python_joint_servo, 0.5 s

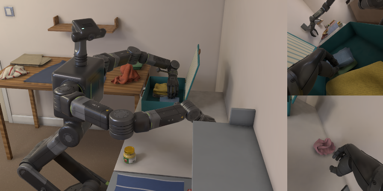R joints 93 28 -89 68 98 -45 -13, 654 -71 144, 9 10 -99, 65 75 14, 26, tips 15 26 124, 21 67 125, 4 67 125, -13 68 121, -28 70 109. L joints 78 72 -96 52 151 -90 -116, 408 499 43, 3 -29 -96, -11 95 -30, 0, tips 15 -39 124, 21 -54 126, 6 -54 126, -13 -52 122, -28 -53 110. Torso joints 243. Base. Camera 644 -1337 951, -20 88 -44, 98 22 0
right.servo_j([1.620, 0.488, -1.558, 1.182, 1.703, -0.783, -0.235])
right.gripper.move(0.026)
right.move_thumb(0.015, 0.026, 0.124)
right.move_index(0.021, 0.067, 0.125)
right.move_middle(0.004, 0.067, 0.125)
right.move_ring(-0.013, 0.068, 0.121)
right.move_little(-0.028, 0.070, 0.109)
left.servo_j([1.360, 1.263, -1.677, 0.902, 2.643, -1.568, -2.017])
left.gripper.move(0.000)
left.move_thumb(0.015, -0.039, 0.124)
left.move_index(0.021, -0.054, 0.126)
left.move_middle(0.006, -0.054, 0.126)
left.move_ring(-0.013, -0.052, 0.122)
left.move_little(-0.028, -0.053, 0.110)
torso.move(0.243)
base.move(0.000, 0.000, 0.000)

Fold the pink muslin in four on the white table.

right.move_index(0.021, 0.067, 0.126)
right.move_middle(0.004, 0.068, 0.125)
right.move_ring(-0.013, 0.068, 0.122)
right.move_little(-0.027, 0.069, 0.109)
left.servo_j([1.384, 1.269, -1.677, 0.898, 2.590, -1.566, -2.004])
left.gripper.move(0.029)
left.move_thumb(0.015, -0.024, 0.124)
left.move_index(0.021, -0.068, 0.126)
left.move_middle(0.004, -0.070, 0.125)
left.move_ring(-0.012, -0.069, 0.121)
left.move_little(-0.027, -0.071, 0.109)
